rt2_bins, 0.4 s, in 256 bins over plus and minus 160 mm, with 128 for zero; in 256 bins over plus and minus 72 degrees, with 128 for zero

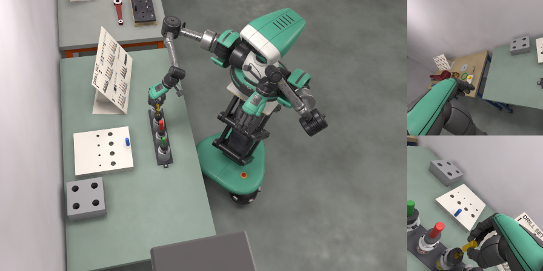R 455 -305 244, 0 0 -100, 85 -53 0, 8, tips 15 35 124, 25 57 126, 7 57 126, -10 42 59, -21 40 54. L 431 156 541, 1 0 -100, -100 0 -1, 96, tips 15 12 123, 21 -106 124, 4 -106 125, -13 -107 122, -28 -104 102. Base. Camera 1303 472 1834, -46 -26 -85, -60 80 8

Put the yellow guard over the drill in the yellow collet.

0 128 128 128 128 128 128 255 128 128 128 128 128 128 128 128 128 128 128 128 128 128 128 128 128 128 128 128 128 0 128 128 128 128 128 128 128 128 128 128 128 128 128 128 128 124 132 127
